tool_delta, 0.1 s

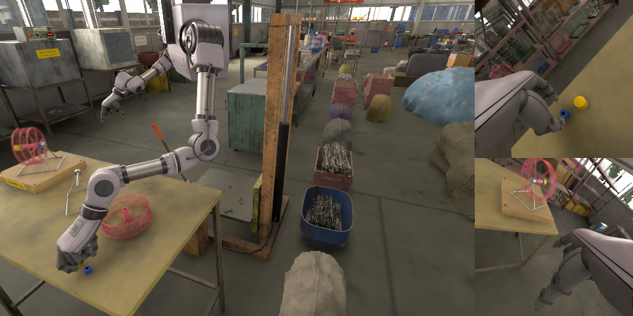R -704 479 1328, 0 100 0, -89 0 -45, 71, tips 15 -12 123, 26 104 124, 5 44 74, -11 40 67, -27 38 60. L -429 571 459, 0 100 0, 62 0 78, 35, tips 16 -23 124, 23 -73 125, 5 -74 125, -11 -40 65, -27 -38 59. Base. Camera 625, 0 49 87, 100 1 0

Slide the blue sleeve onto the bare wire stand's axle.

R500500500500500500501t500500500i500500500m500500500r500500500l500500500 L500500505500500500501t499501500i500502500m500502500r500500502l500501500 B500500500
